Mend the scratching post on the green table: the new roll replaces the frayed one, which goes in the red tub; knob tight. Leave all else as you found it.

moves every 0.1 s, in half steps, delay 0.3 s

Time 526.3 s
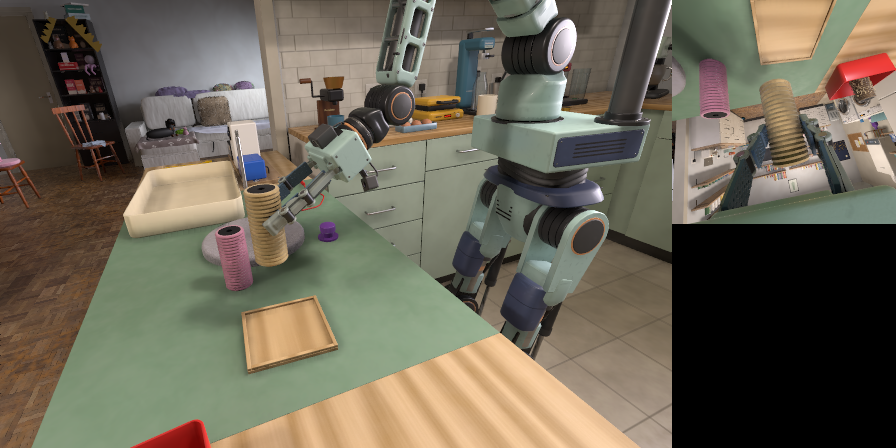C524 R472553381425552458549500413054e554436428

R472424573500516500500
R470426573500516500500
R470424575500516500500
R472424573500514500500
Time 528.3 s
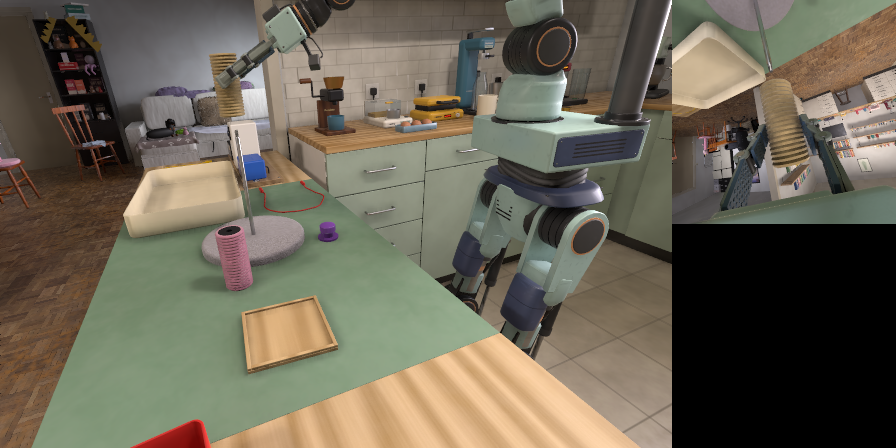C524 R445504452414551496505500400054e575416456

R500500498
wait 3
R502518502
R504538503
R504544503
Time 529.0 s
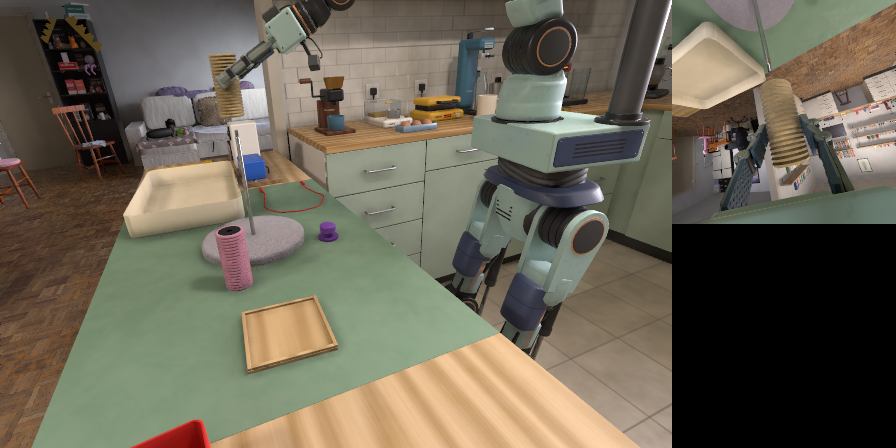C524 R445505451414551496505500400054e575416456

R502538500
R502532500
R500530500
R500518500
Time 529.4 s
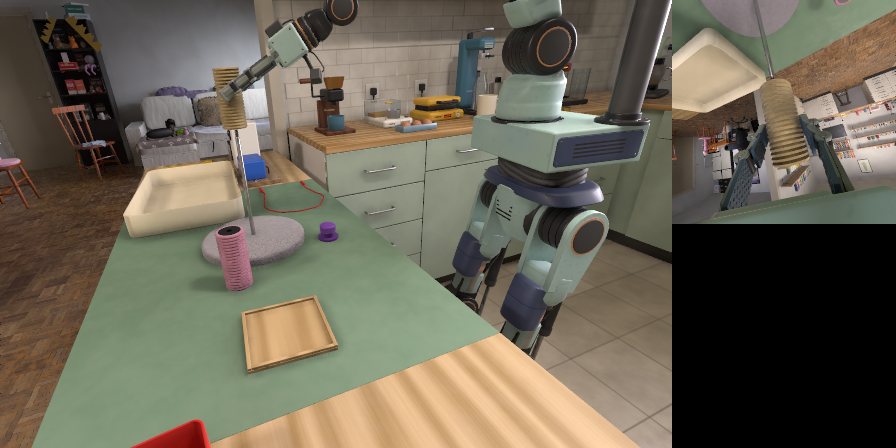C524 R446512452414551496505500400054e572418455

hold
hold
hold
hold
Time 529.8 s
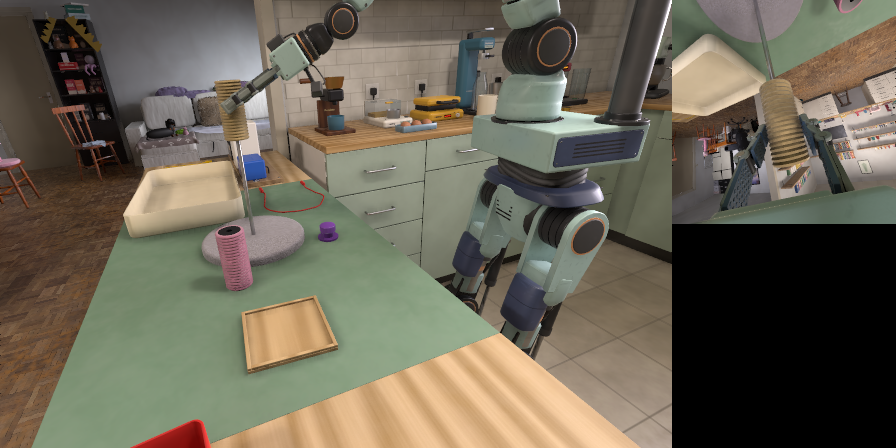C524 R446517452414551496505500400054e568420455

hold
hold
R500498502
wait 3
R502528500
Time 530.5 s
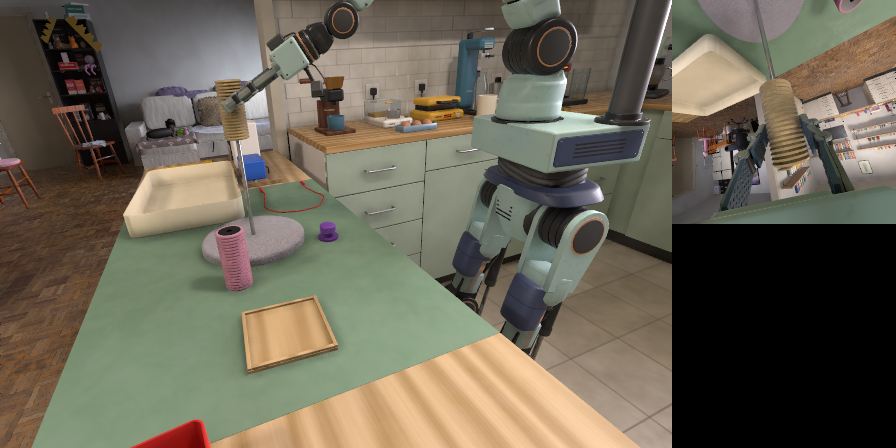C524 R446517452414551496505500400054e568420455

R502560500
R500584500
R500594500
R502598500
R500598500
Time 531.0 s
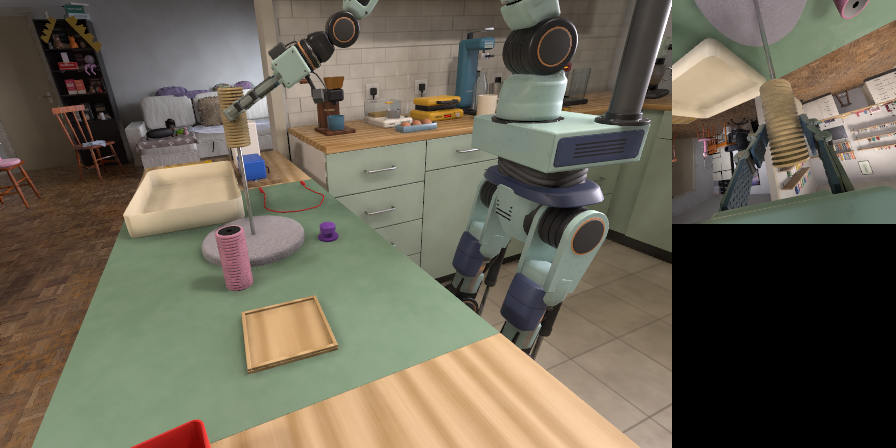C524 R446523452414551496505500400054e564422454

R500598500
R502600500
R502600500
R500598500
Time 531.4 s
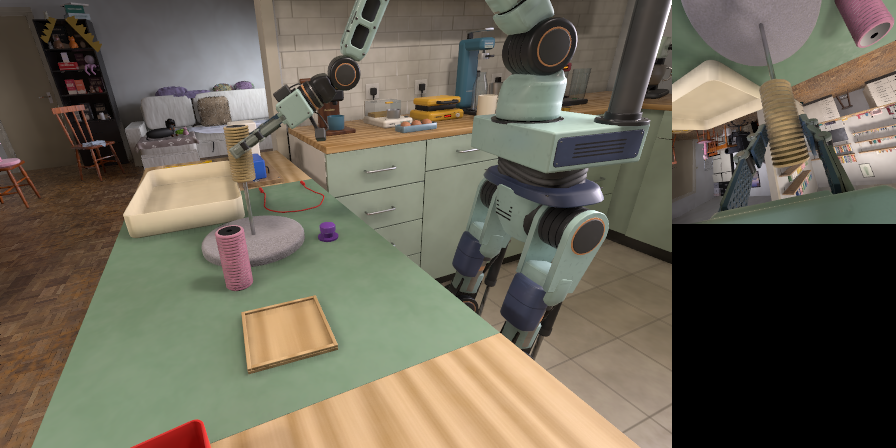C524 R445544452414551496505500400054e550433452

R500582500e455566486
R502566500e467554488
R502550500
R500532500
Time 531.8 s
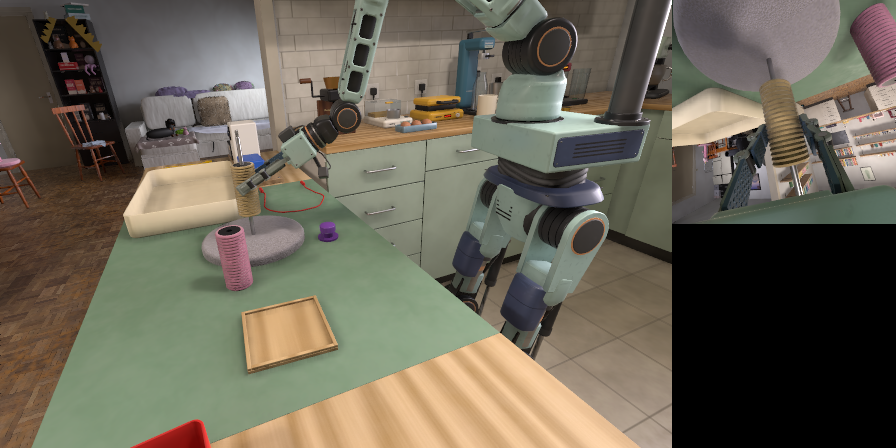C524 R445566452414551496504500400054e536448451

R500514500
hold
hold
hold
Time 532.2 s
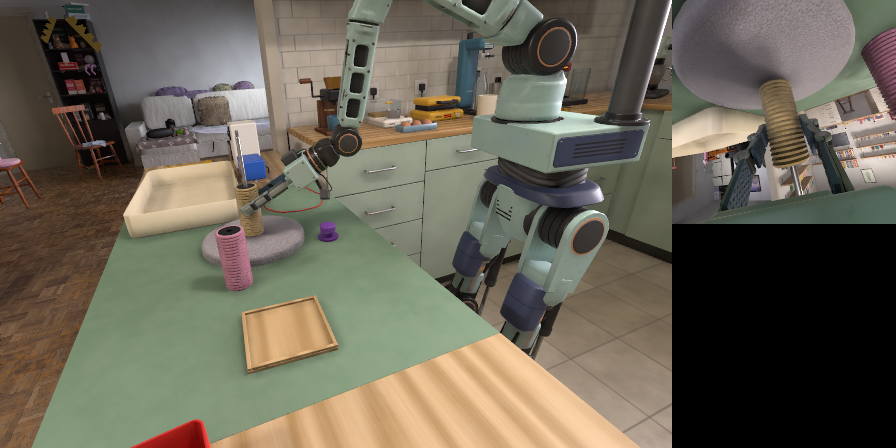C524 R445578452414551496504499400053e530458449

R500498500502500500531
hold
hold
hold
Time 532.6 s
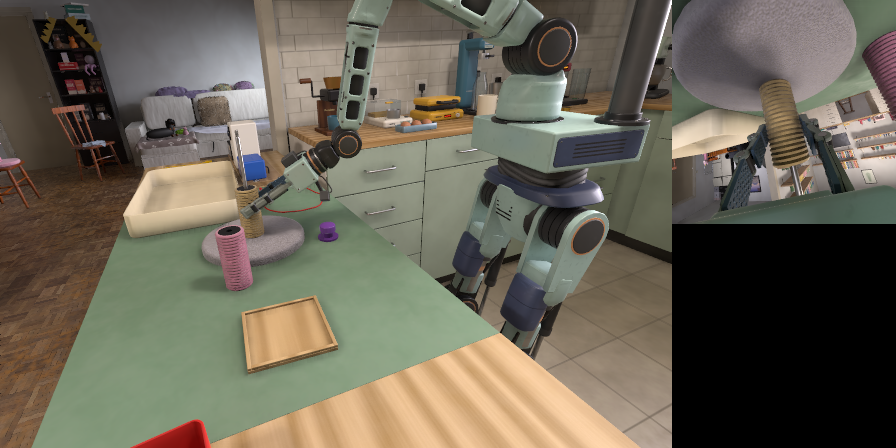C524 R445578452414551496504500400053e530458449

hold
hold
R514494500
R536480501
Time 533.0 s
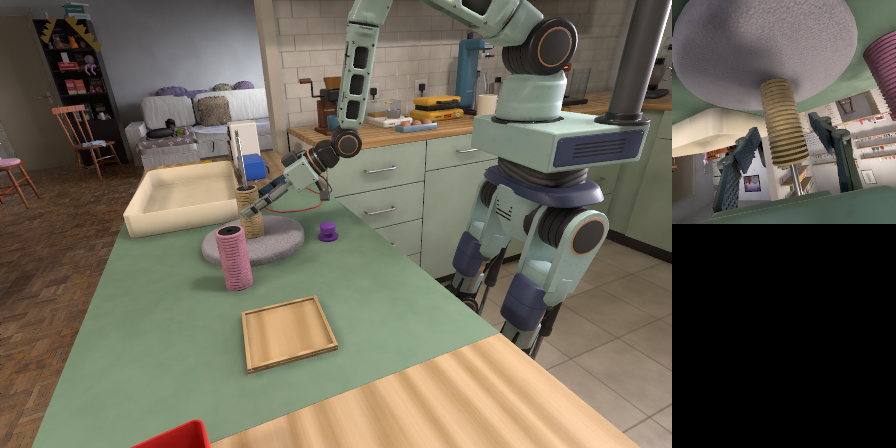C524 R445578452414551497504500400085e530458449

R559466500
R575458496500498500500
R576468476498494500515
R564492446498488500500
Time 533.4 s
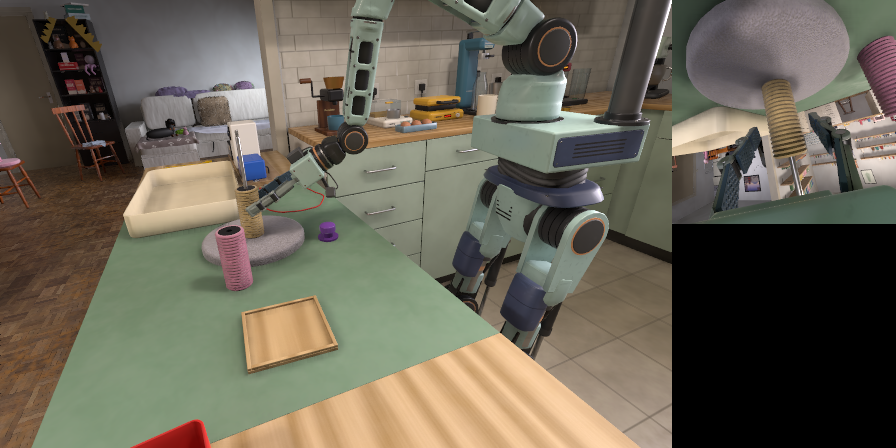C524 R451575452414551497504500400085e532456449

R547516421500484500500
R536532410500482500500
R528536407500482500500
R529536405500480500500
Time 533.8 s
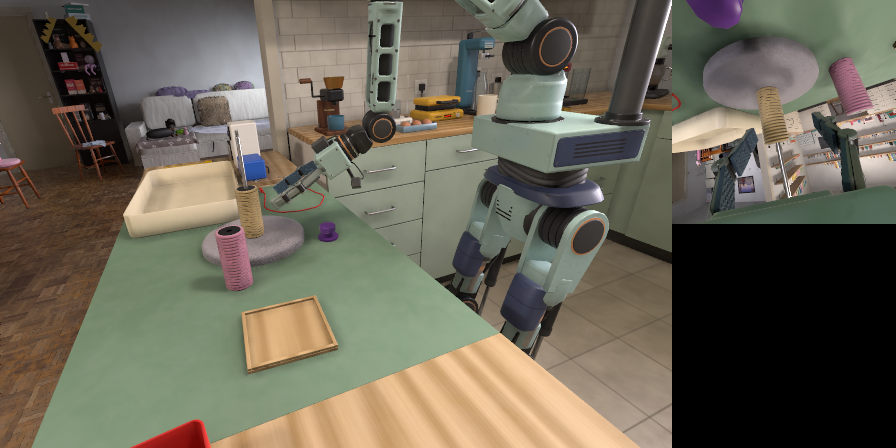C524 R466571445415551491511500401099e537448447

R518534410500482502500
R501536413500484500500
R483532429500488500500
R471520458500492500500
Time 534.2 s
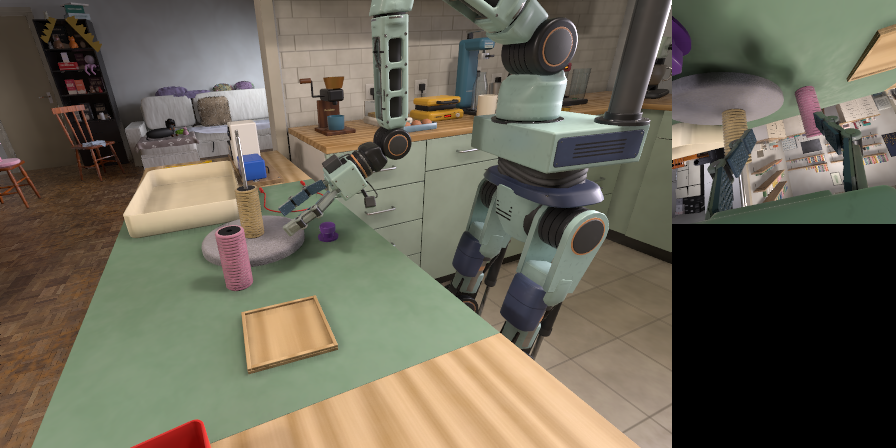C524 R472578425417551479524500403100e535454439

R472510480
hold
hold
hold
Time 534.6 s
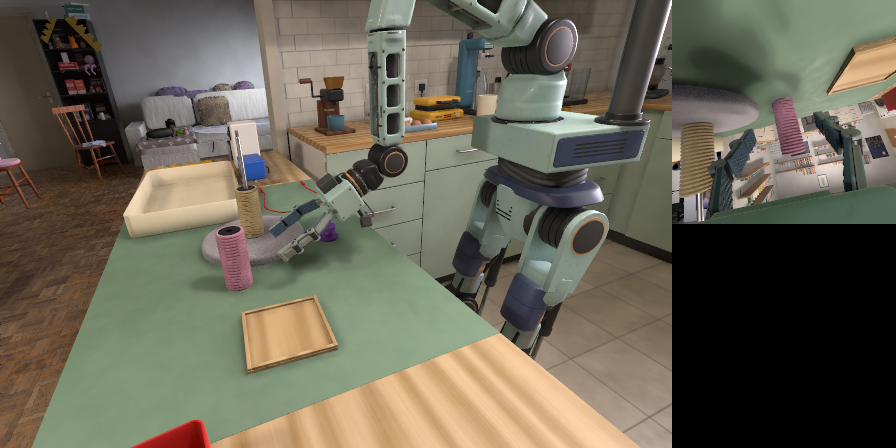C524 R468584412418551473531500405100e533461432

R500500500
R484500496500500500482
R457500486
R434500479
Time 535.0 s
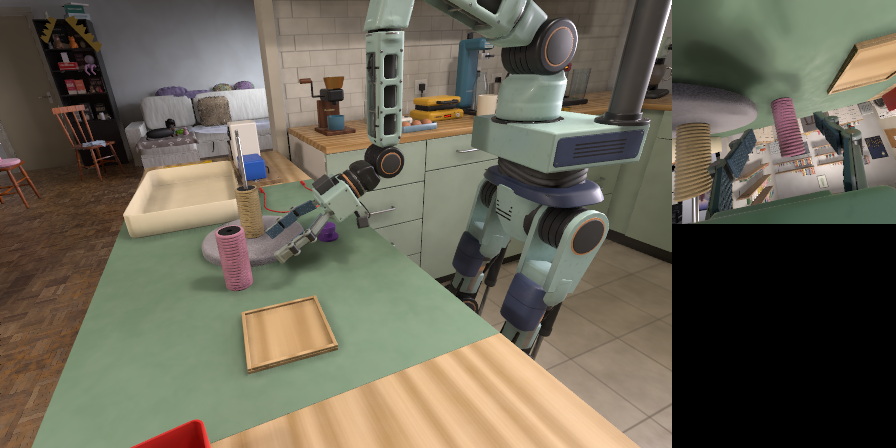C524 R467584411418551473531500405100e533461432

R423500476
R430500479
R451500485
R471498490
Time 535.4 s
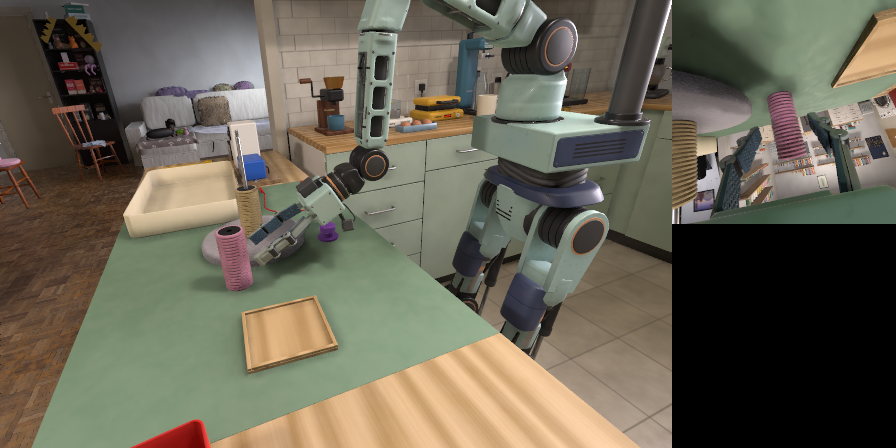C524 R457584408418551473531500405082e532462432

hold
hold
R500500500
R500500500500500500460
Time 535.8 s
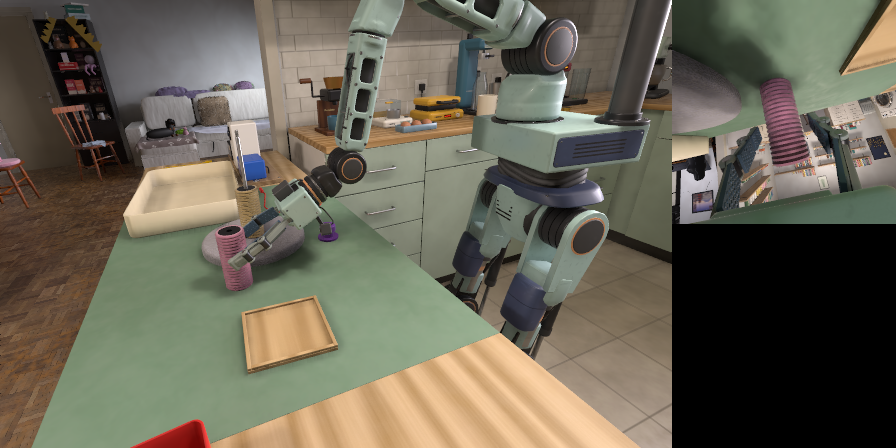C524 R447584405418551473531500405082e531465432

R500502500500500500460
R500500500500500500460
R500500500500500500467
hold
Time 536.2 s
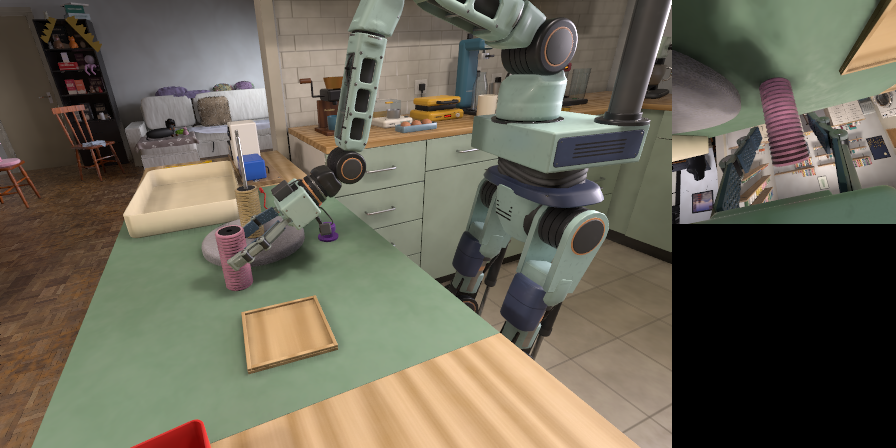C524 R447584405418551473531500405078e531465432

hold
hold
hold
hold
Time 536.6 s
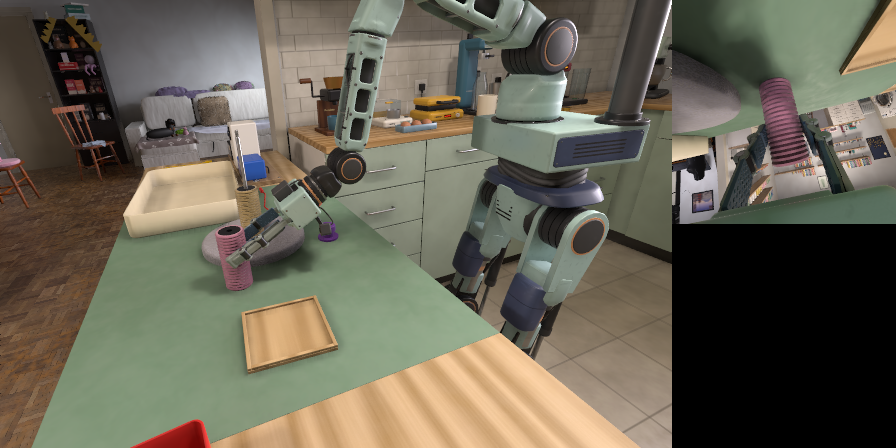C524 R447584405418551473531500405054e531465432

hold
R500502500
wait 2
R500474500
R500442502
R497408508500502500500
R500396516500504500500
R499394524500506500500
R498396532500508502500
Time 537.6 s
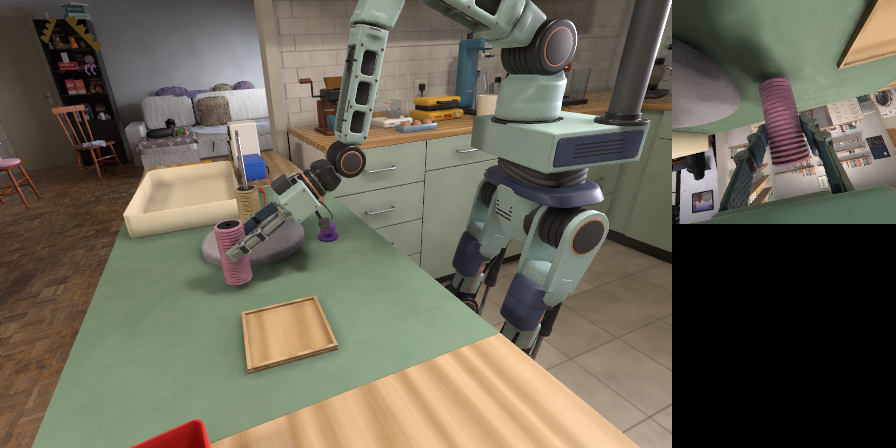C524 R447578405418551473531500405054e533460433

R497396538500510502500
R497398538500510500500
R497398540500510500500
R497398540500510500500
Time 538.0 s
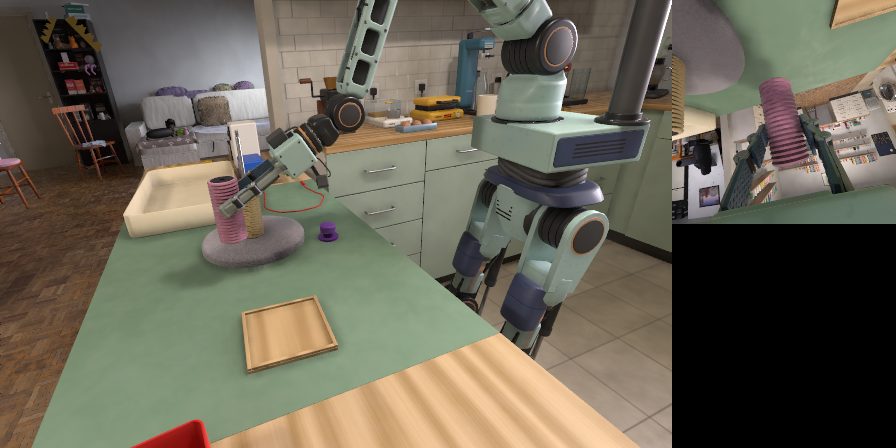C524 R447556410417551476528500404054e543442437

R497400540500510502500
R497402538500510502500
R497400540500510500500
R498402544500510500500
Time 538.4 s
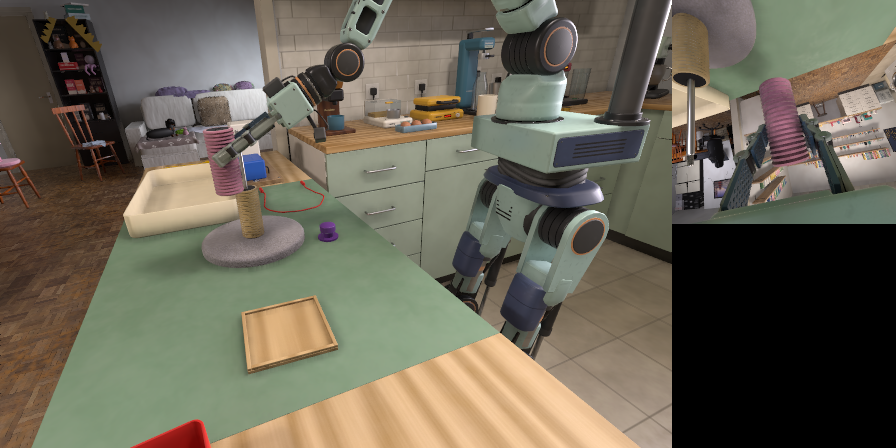C524 R447534418416552482521500402054e557428442

R498414558500510502500
R496432576500510502500
R494454590500510500500
R496476594500510500500
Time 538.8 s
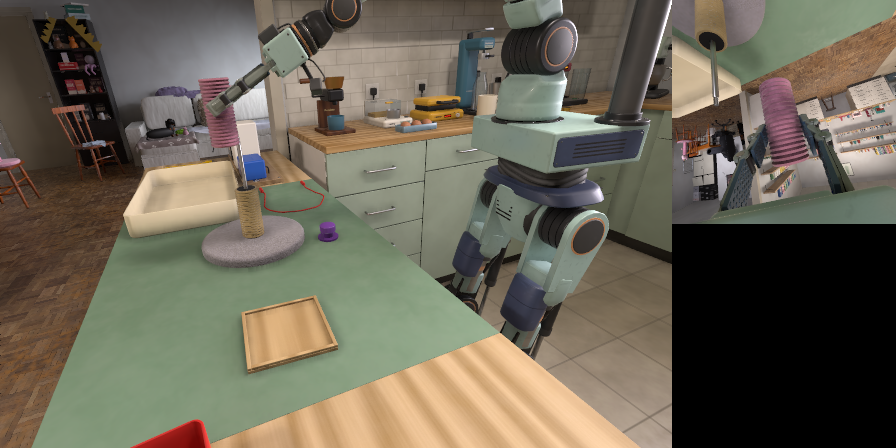C524 R446513427415551488513500401054e571419446

R498502576
R498520548500504500500
R499518522
hold
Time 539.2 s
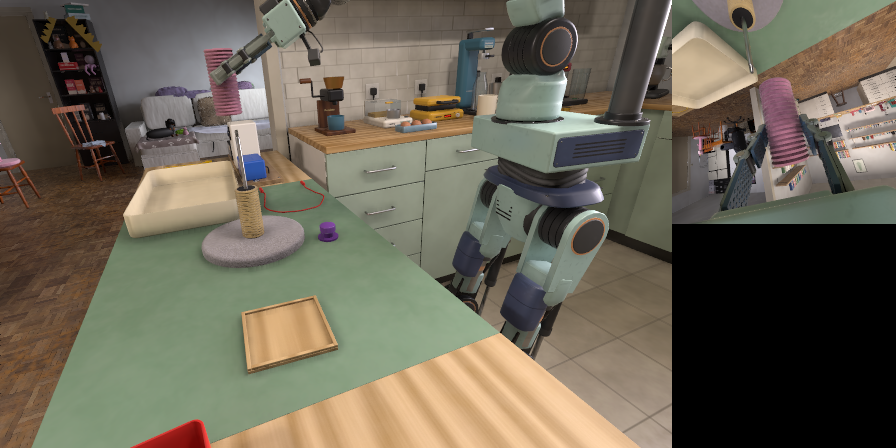C524 R446502446414551495506500400054e577416454

hold
R500500500
hold
hold
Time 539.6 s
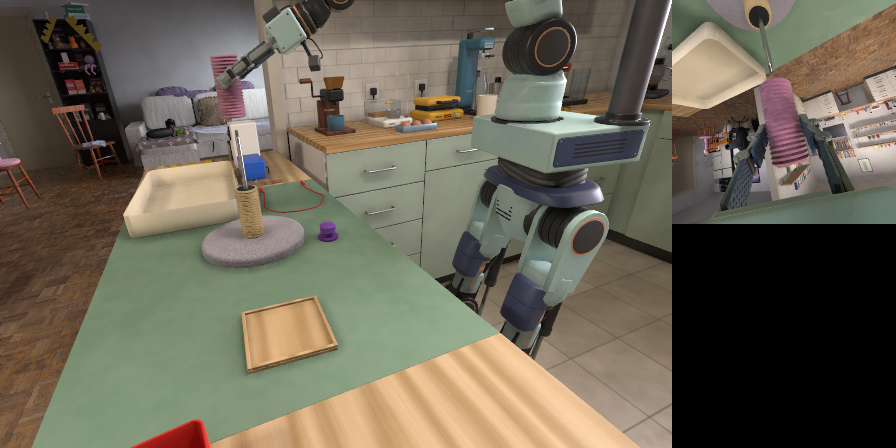C524 R445505452414551496504500400054e575416457

R500518500
R500536500
R498542500
R500534500
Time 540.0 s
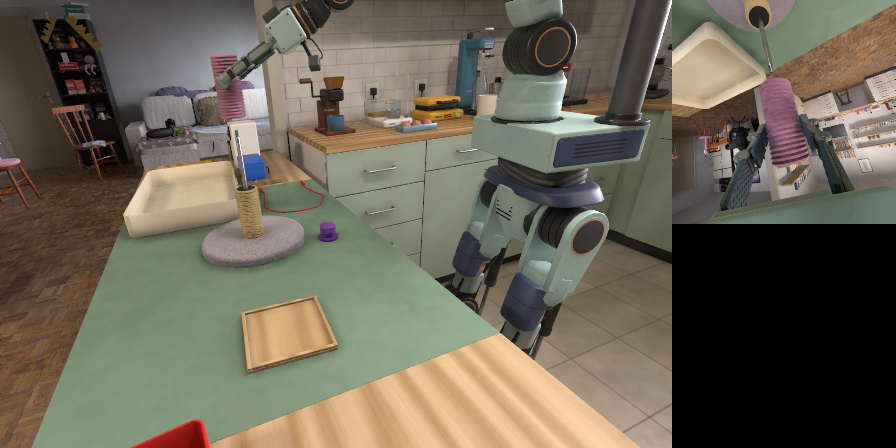C524 R445505452414551496504500400054e575416457

R502532500
R500528500
R500518500
hold
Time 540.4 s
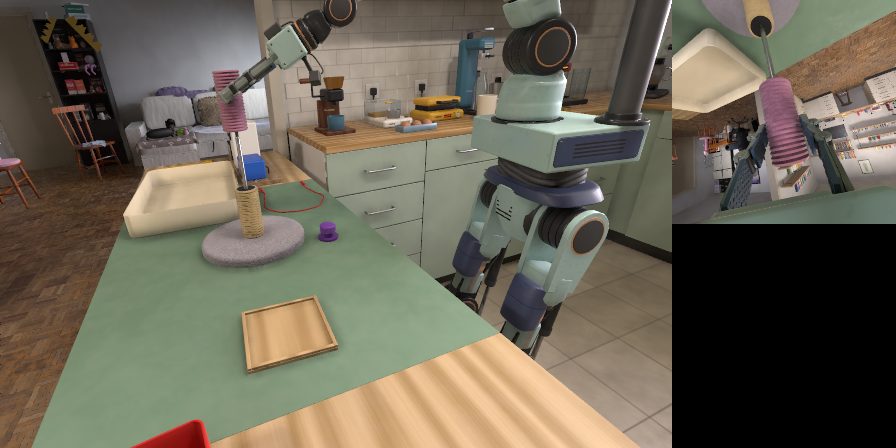C524 R445513452414551496504500400054e570419456

hold
hold
hold
hold
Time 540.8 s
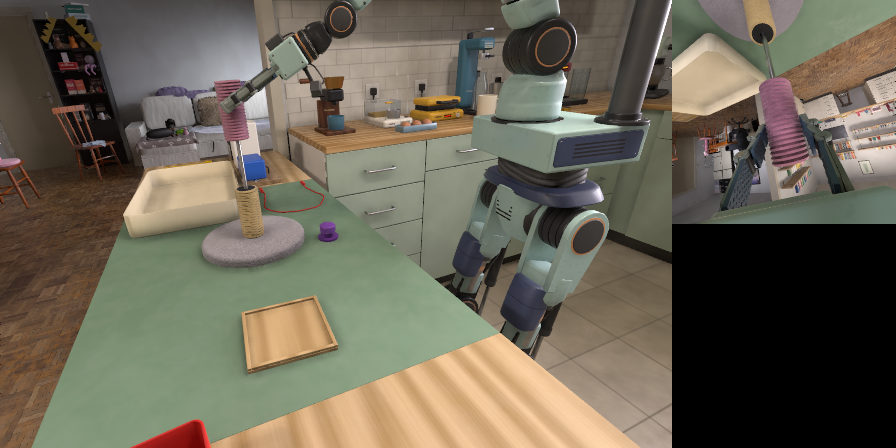C524 R445517452414551496504500400054e568420456

R500498500
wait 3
R500530500
R500562500
R500588500
R500594500
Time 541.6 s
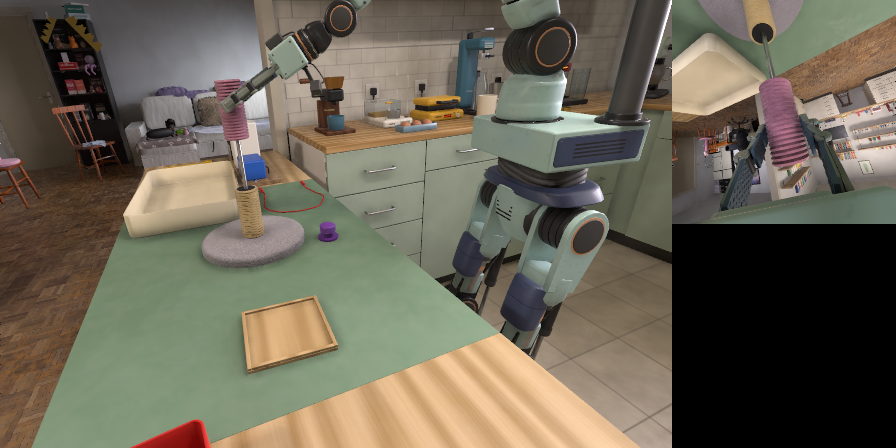C524 R445517452414551496504500400054e568420456

R500588500
R500576500
R500556500
R500534500
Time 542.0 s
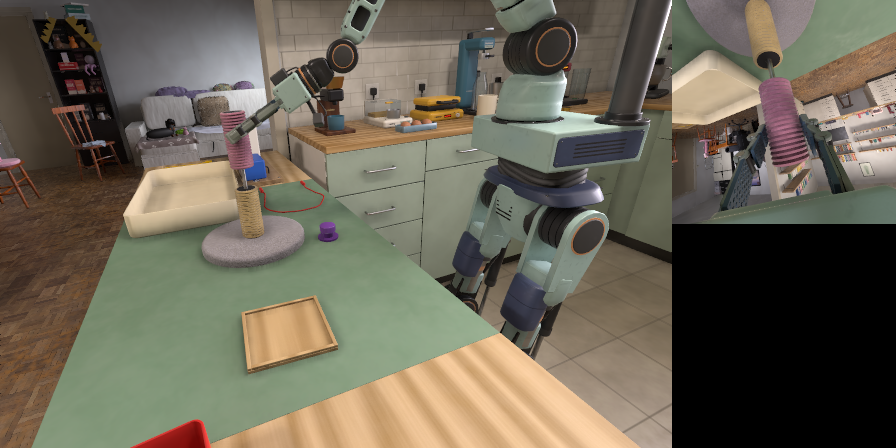C524 R445536452414551496504500400054e557427455

R500516500
hold
hold
R500500500500500500531
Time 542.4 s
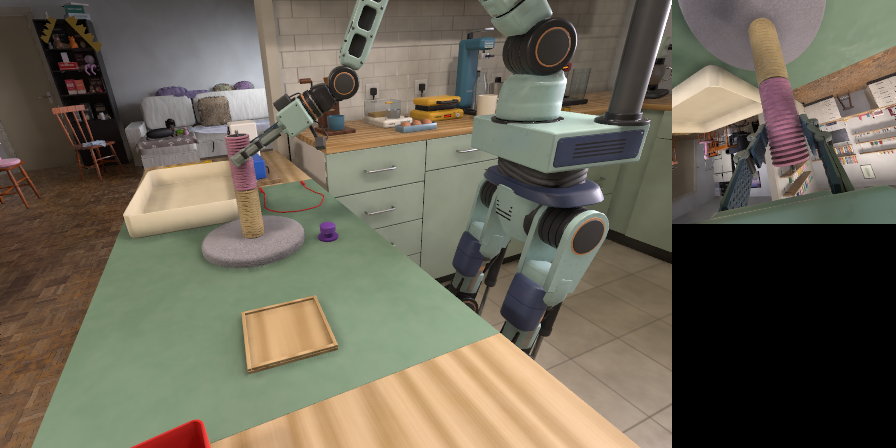C524 R445547452414551497504500400054e548434455

hold
hold
hold
hold
hold
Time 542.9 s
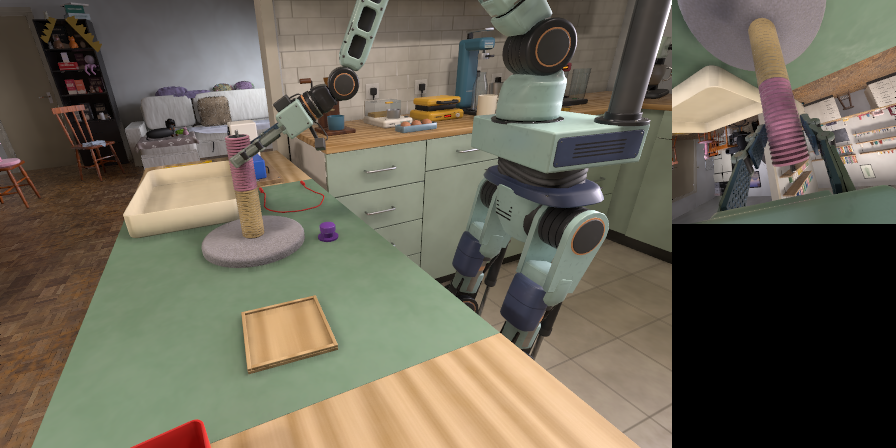C524 R445547452414551497504500400064e548434455

R508500501
R520498501
R534498502507498495500
R544498502516498484500
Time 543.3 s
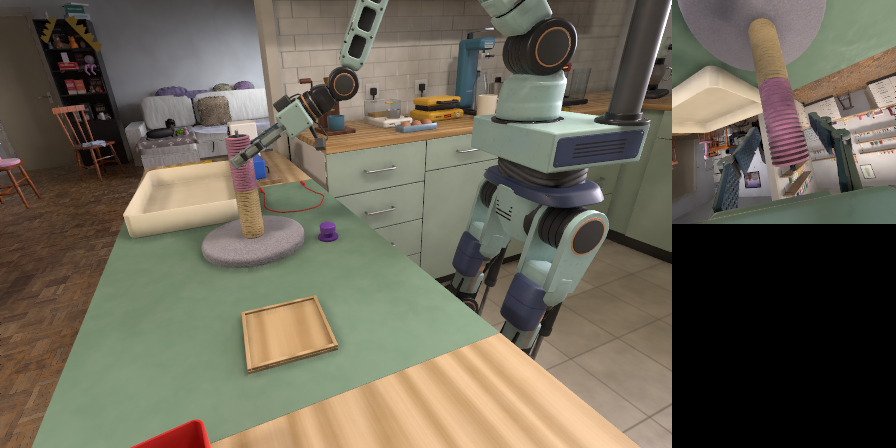C524 R445547452414551497504500400085e548434455

R552498503524498475500
R558498504526496473500
R562502504526492473490
R560510504524490471500
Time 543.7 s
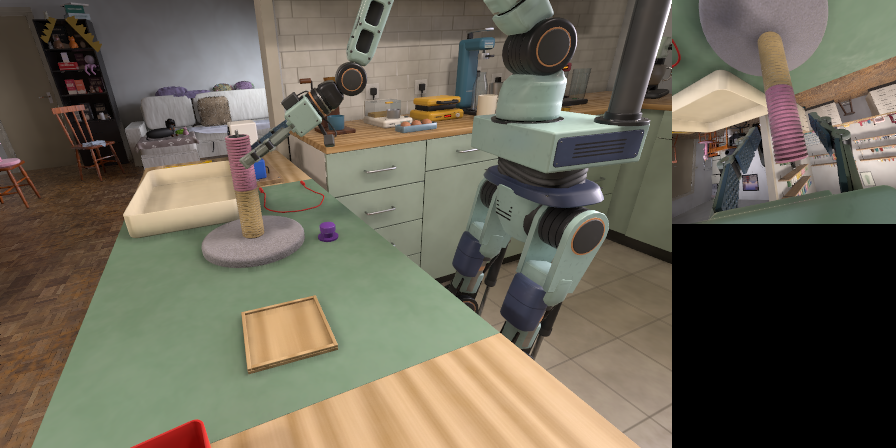C524 R452546453417556499505505400085e552431453

R558520504522488469500
R552530503520486470500
R546538502516484472500
R542546502514482470500
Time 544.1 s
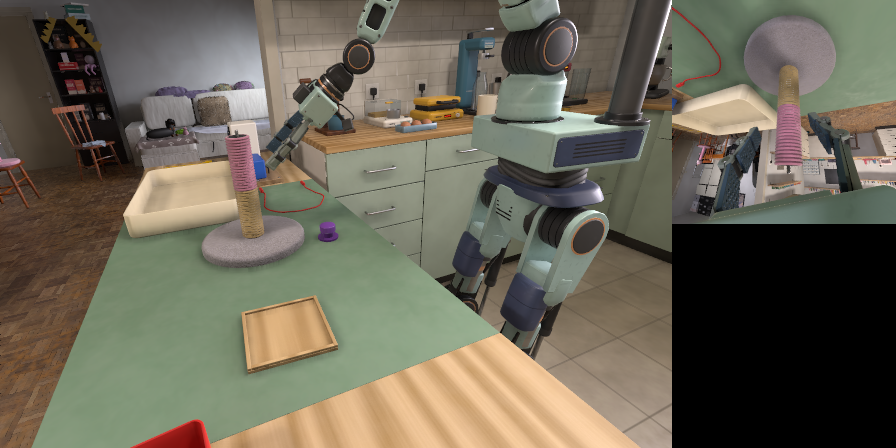C524 R465547453430571506514522403079e562424445

R540548503512480469500
R540550503508478471500
R540548501506476471500
R538548501504476470500
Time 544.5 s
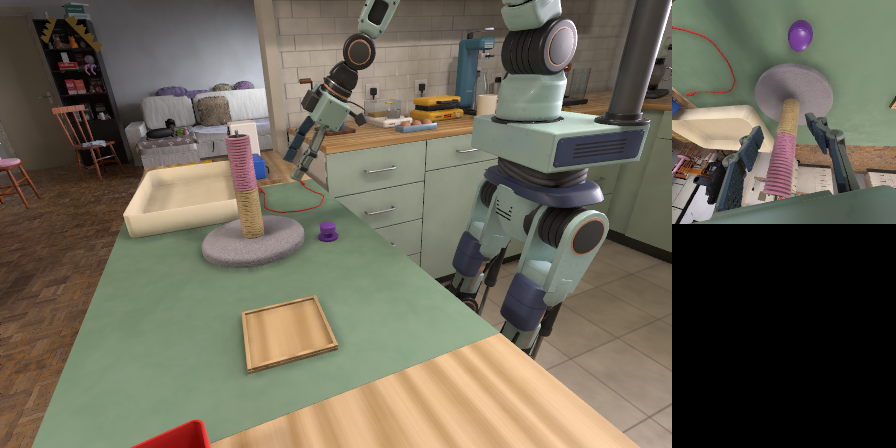C524 R475555454446584508531529410075e563424442

R538550499502476472500
R534550501502474472500
R528550502500474470500
R518546500500476472500
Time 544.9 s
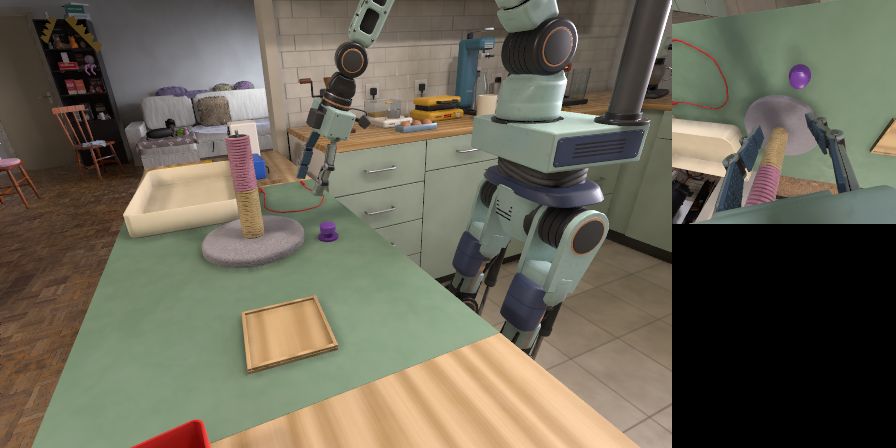C524 R484565454464593505553525419075e557427447

R512540502500476472500
R506532501500476472500
R502520500499482478500
R502508500499490490500
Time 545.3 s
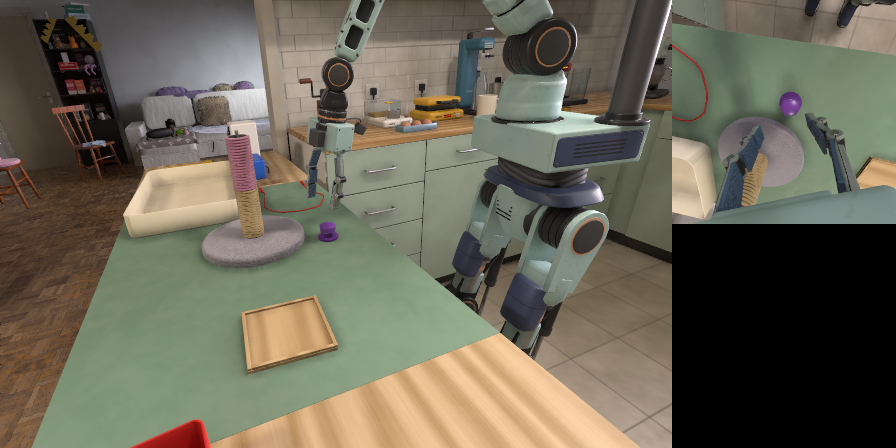C524 R490576454485599501571512431075e549433455

hold
hold
hold
R500522498500502500487
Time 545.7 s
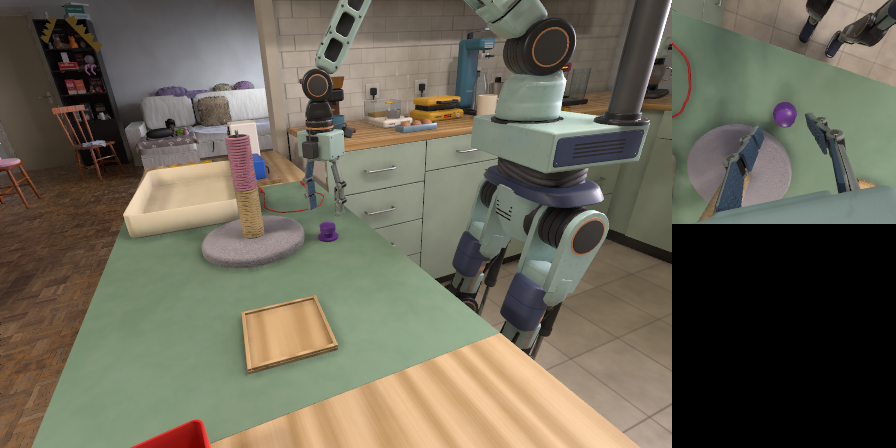C524 R491581454500600500581500441075e542440459

R500542498
R500550498
R502544498
R502536498
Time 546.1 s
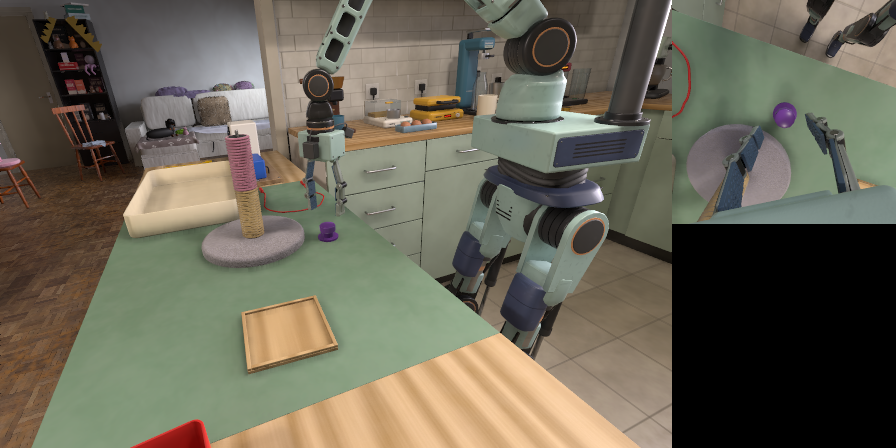C524 R491582454500600500581500441074e541441459

R500528500
R498514500
hold
hold
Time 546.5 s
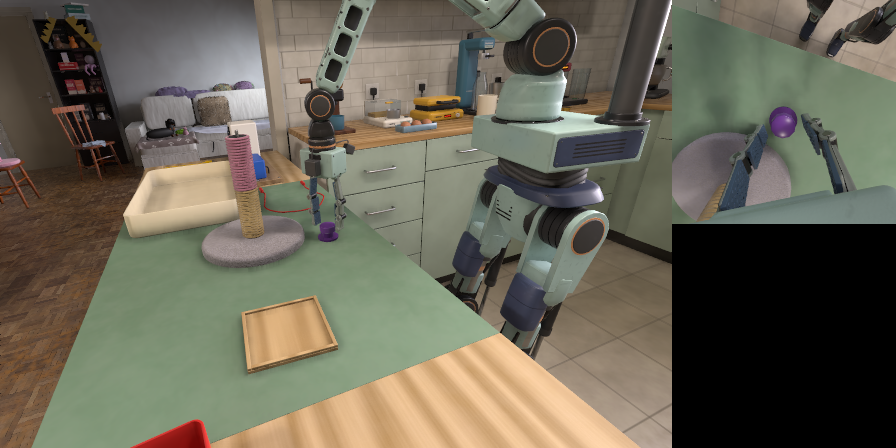C524 R492592454500600500581499441062e537447458

R500500500500498500466
hold
hold
hold
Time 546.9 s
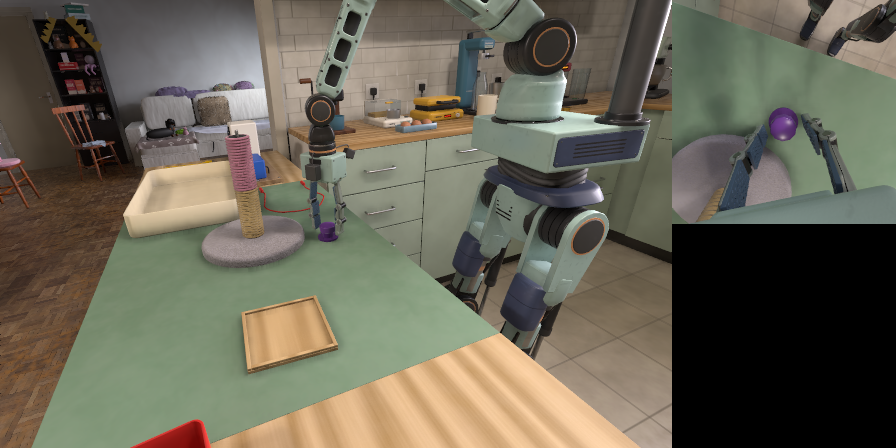C524 R491594453500600500581500441062e536448458

hold
hold
hold
hold
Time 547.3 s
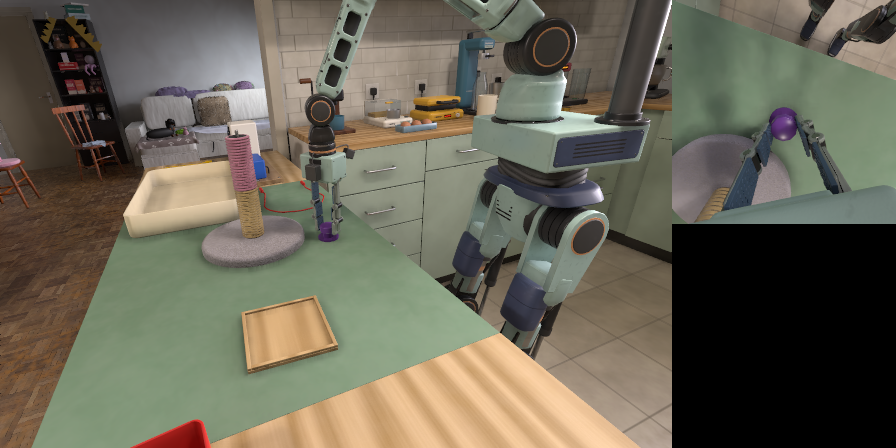C524 R491594453500600500581500441040e536448458

R500486500500492500500
R500470500502484500500
R500454500502474500500
R498446500500466500500
R498442500498462498500
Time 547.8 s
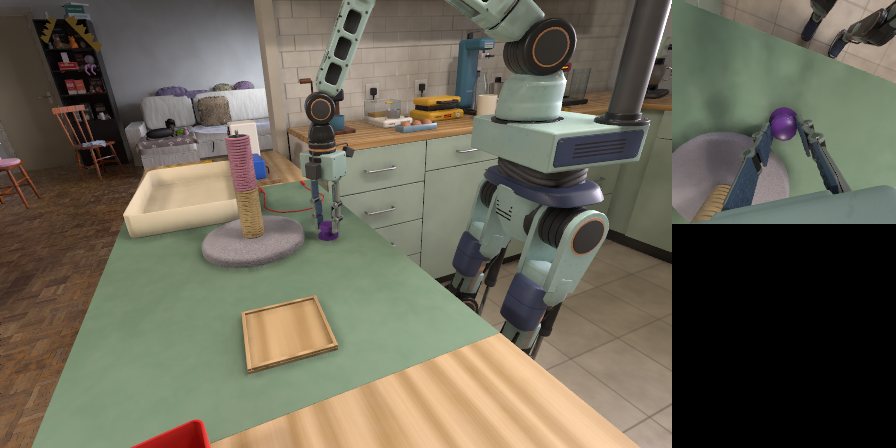C524 R491592453500600500583500445040e536448459

R494440499500462498500
R488438498500462500500
R486438498500462500500
R484438498500462500500
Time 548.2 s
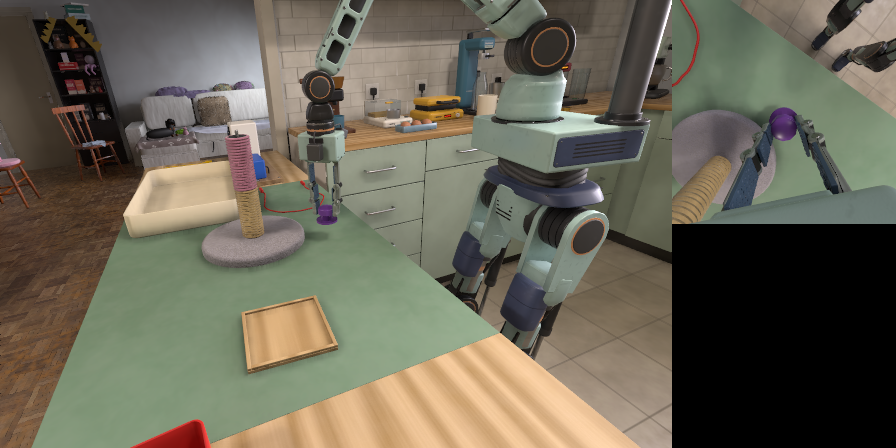C524 R491580454500600500595500468040e542441462

R482438498500462500500
R480442497500462498500
R480440497500462498500
R480442499500464500500
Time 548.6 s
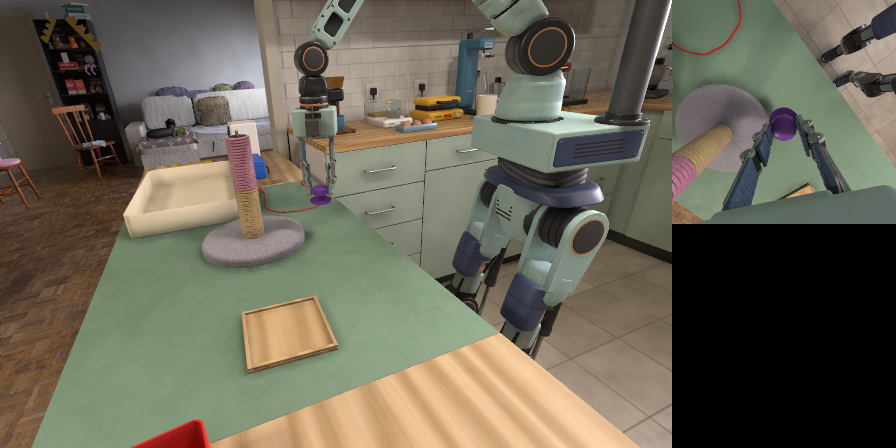C524 R488566453499600500600501496040e548434465

R478440499500462500500
R478440499500462500500
R480444497498464500500
R480442497500464500500
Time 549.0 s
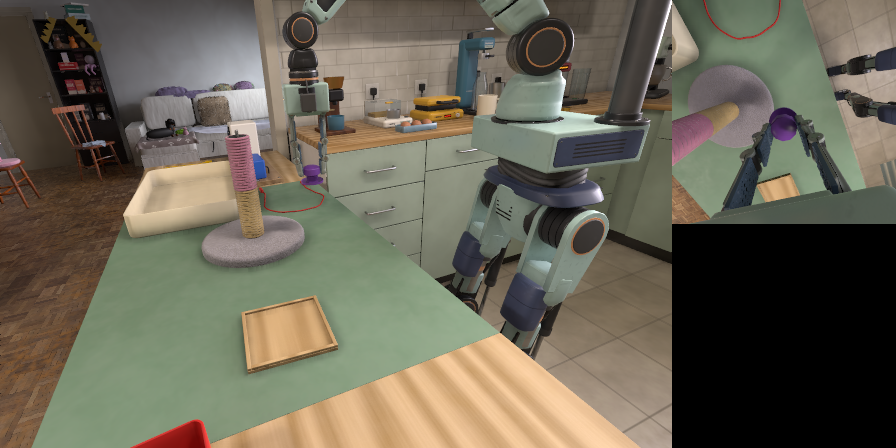C524 R484553453500600500597500525040e552431468

R478440497500462500500
R478440497500462500500
R478442499500462500500
R476442499500462500500
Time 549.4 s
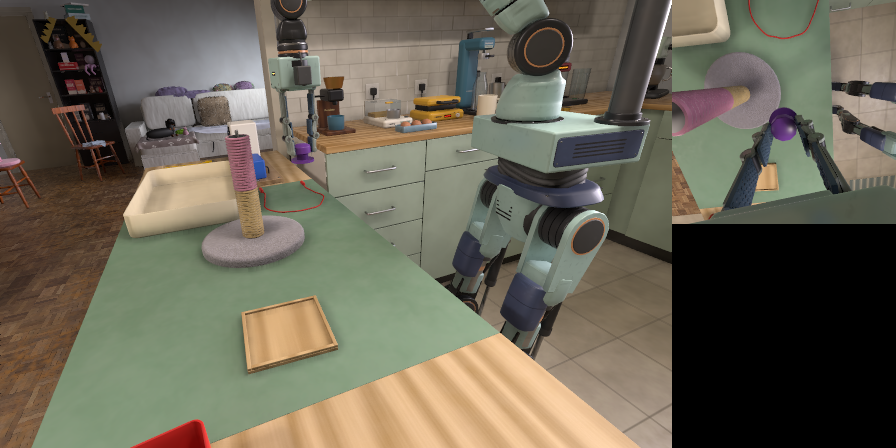C524 R479540452500600500586500551040e554429470

R474442497500462498500
R468448496500462498500
R462454495500462500500
R456468496500462500500
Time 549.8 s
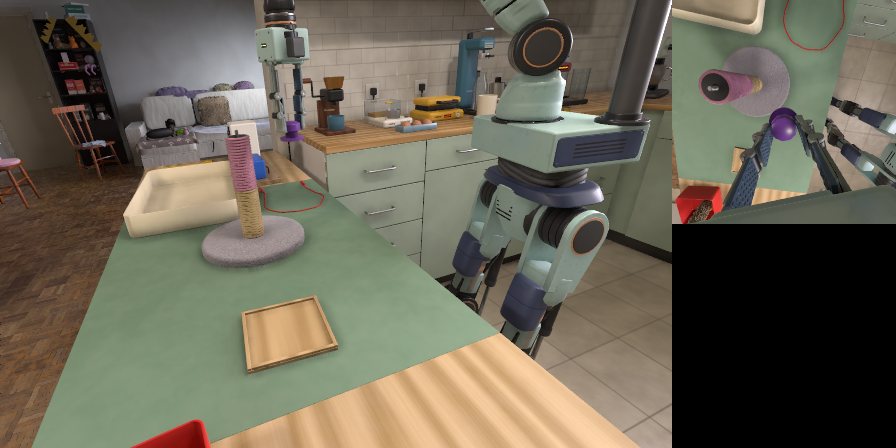C524 R474527452500600500568500574040e555429471

R452478494500462500500
R450488493500464500500
R450494495500462502500
R454502494500462502500
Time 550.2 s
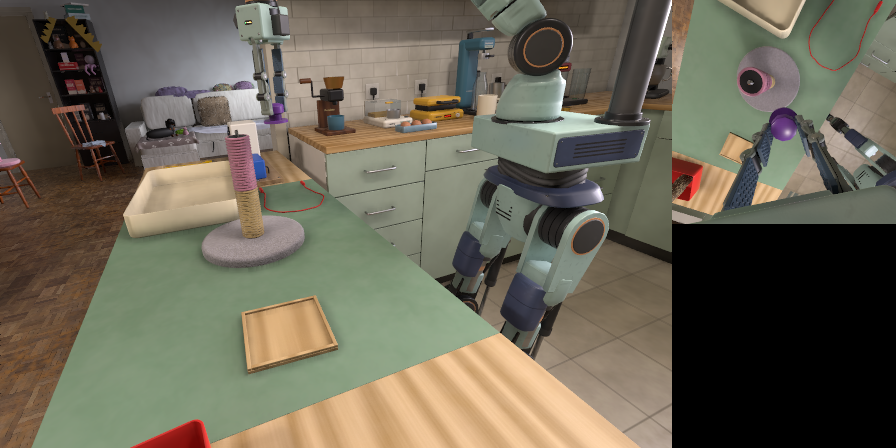C524 R466518451501600500544500590040e550433472

R460504497500464502500
R470504498502472500500
R480504497500480500500
R488502498500488502500
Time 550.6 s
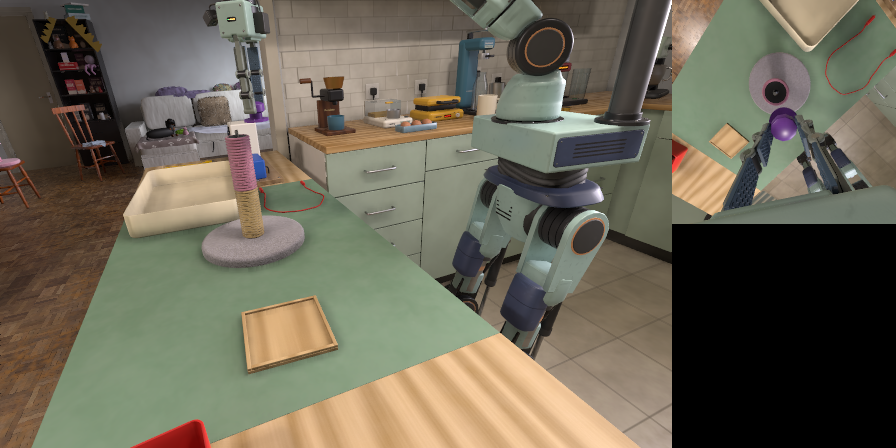C524 R455517450500600500516500599040e541442471

hold
hold
hold
R481500504
